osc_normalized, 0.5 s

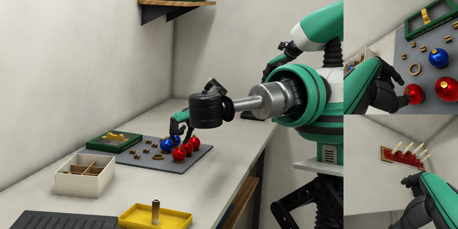R 470 -239 237, 0 0 -100, 100 0 0, 96, tips 15 -12 123, 21 106 124, 4 106 125, -13 107 122, -28 104 102. L 417 329 89, 3 4 -100, -67 -74 -5, 10, tips 15 -29 125, 16 -64 125, 6 -43 74, -10 -40 66, -21 -39 59. Base. Camera -927 1533 609, 74 -64 -23, -65 -76 4

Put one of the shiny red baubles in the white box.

[0.000, 0.000, 0.000, 0.000, 0.000, 0.000, -1.00, 0.000, 0.000, 0.000, 0.000, 0.000, 0.000, 0.000, 0.000, 0.000, 0.000, 0.000, 0.000, 0.000, 0.000, 0.000, -0.003, 0.011, -0.111, -0.001, -0.017, -0.001, 1.00, 0.004, -0.049, -0.006, 0.007, 0.054, 0.001, 0.000, 0.000, 0.000, 0.000, 0.000, 0.000, 0.000, 0.000, 0.000, 0.000, 0.000, 0.000]
